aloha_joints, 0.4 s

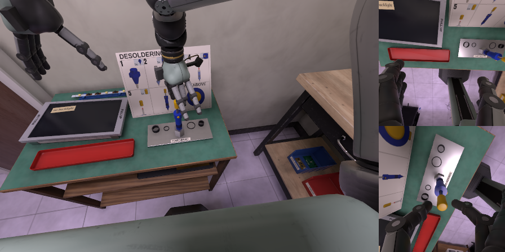R joints 129 8 -115 93 -69 40 -34, 502 -7 225, -6 0 -100, -88 -46 5, 34, tips 0 -27 145, 23 101 131, 0 25 146, -23 98 133. L joints 156 28 -137 96 -81 53 -132, 499 257 371, 0 0 -100, 0 -100 0, 126, tips 0 76 145, 23 -74 147, 0 -74 147, -23 -74 147. Torso joints 643. Camera 128 -8 580, 58 -7 -81, -11 -99 0
[2.716, 0.497, -2.395, 1.683, -1.409, 0.917, -2.305, 1.00, 0.000, 0.076, 0.145, 0.023, -0.074, 0.147, 0.000, -0.074, 0.147, -0.023, -0.074, 0.147, 2.244, 0.134, -2.011, 1.627, -1.197, 0.704, -0.587, 0.27, 0.000, -0.027, 0.145, 0.023, 0.101, 0.131, 0.000, 0.025, 0.146, -0.023, 0.098, 0.133, 0.643]

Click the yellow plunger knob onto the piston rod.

[2.716, 0.496, -2.396, 1.680, -1.410, 0.919, -2.307, 1.00, 0.000, 0.076, 0.145, 0.023, -0.074, 0.147, 0.000, -0.074, 0.147, -0.023, -0.074, 0.147, 2.402, 0.093, -2.067, 1.551, -1.202, 0.891, -0.652, 0.27, 0.000, -0.026, 0.145, 0.023, 0.102, 0.130, 0.000, 0.025, 0.146, -0.023, 0.099, 0.132, 0.643]
